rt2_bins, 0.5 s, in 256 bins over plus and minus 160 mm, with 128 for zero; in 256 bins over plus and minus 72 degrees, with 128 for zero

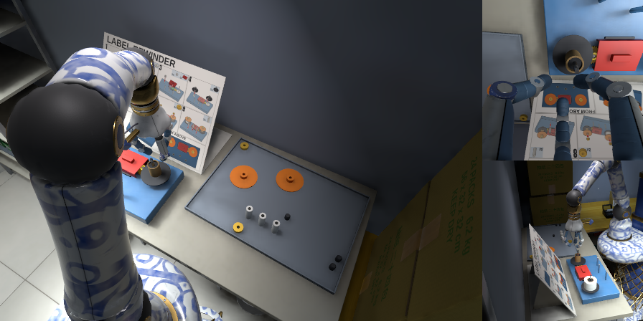R 453 58 152, 1 0 -100, 76 65 1, 32, tips 0 -24 146, 21 12 146, -20 12 146. Camera -12 -192 756, 61 5 -79, 12 -99 4

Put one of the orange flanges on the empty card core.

0 147 43 142 128 128 130 203 128 125 130 132 130 131 123 131 131
